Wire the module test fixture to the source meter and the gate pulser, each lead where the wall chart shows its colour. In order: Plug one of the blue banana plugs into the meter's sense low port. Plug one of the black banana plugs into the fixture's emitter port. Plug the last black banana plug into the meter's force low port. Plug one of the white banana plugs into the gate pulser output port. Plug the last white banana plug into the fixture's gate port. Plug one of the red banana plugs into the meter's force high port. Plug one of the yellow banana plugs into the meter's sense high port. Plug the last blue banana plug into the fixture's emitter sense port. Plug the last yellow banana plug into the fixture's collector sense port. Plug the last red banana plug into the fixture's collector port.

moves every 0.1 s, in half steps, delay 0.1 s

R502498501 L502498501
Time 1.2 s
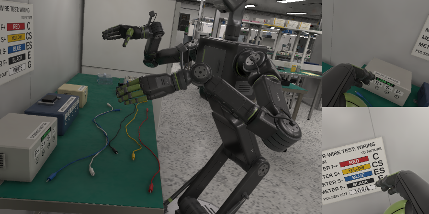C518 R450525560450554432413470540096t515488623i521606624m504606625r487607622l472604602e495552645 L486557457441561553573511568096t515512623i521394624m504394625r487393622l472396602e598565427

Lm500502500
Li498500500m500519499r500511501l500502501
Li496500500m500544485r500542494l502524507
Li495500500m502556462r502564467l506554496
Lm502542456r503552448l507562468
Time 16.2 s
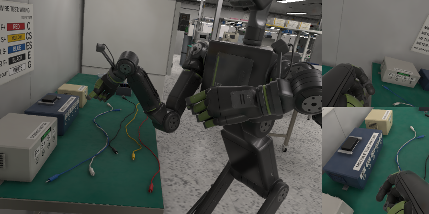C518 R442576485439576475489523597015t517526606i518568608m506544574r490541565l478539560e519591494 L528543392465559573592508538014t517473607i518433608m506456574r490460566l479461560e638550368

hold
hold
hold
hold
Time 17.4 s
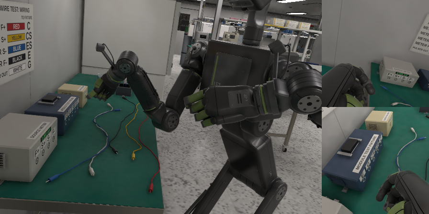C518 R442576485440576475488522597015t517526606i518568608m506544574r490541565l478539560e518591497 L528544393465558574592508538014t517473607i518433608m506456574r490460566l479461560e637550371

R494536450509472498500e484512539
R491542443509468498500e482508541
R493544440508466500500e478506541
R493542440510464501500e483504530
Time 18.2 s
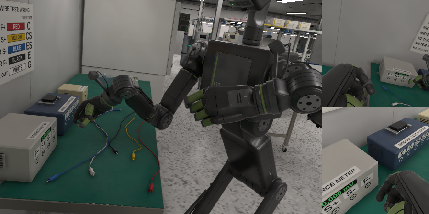C518 R439595459457581461444509582015t517526606i518568608m506544574r490541565l478539560e512593509 L528544393465558573592508538014t517473607i518433608m506456574r490460566l479461560e637550371

R491540439508466500500e487492500
R491540439508464500500e471486508
R493542440509464498500e459480513
R491542443509468498500e455474510
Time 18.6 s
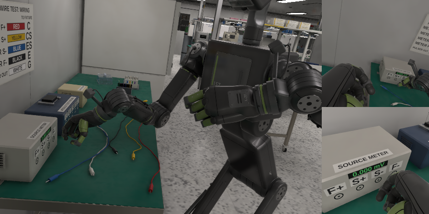C518 R437605445468585458424504565015t517526606i518568608m506544574r490541565l478539560e509592510 L528544393465558573592508538014t517473607i518433608m506456574r490460566l479461560e637549371

R493540452508472500500e463476504
R493538460506474500500e478484496
R494532469504478499500e492490491
R498524477502484501500e496494491
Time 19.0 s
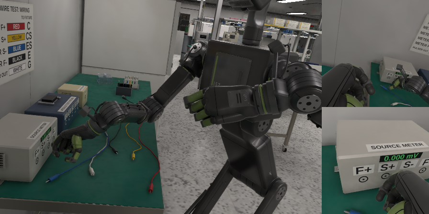C518 R436615434477588458413501548015t517526606i518568608m506544574r490541565l478539560e502587511 L528544393465558573592508538014t517473607i518433608m506456574r490460566l479461560e637550371

R500512487502492501500
hold
hold
hold
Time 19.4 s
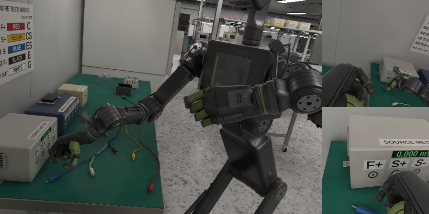C518 R436618431480588458410500544015t517526606i518568608m506544574r490541565l478539560e501586509 L528544393465558573592508538014t517473607i518433608m506456574r490460566l479461560e637550371

hold
R494512498t500504500i500496500
R490526493498502499500t500504499i500496499m500500499l500500499
R490530491t500504500i500496500m500499500l501500500
R493528494499502502500t500504498i500496498m500500499l501500499
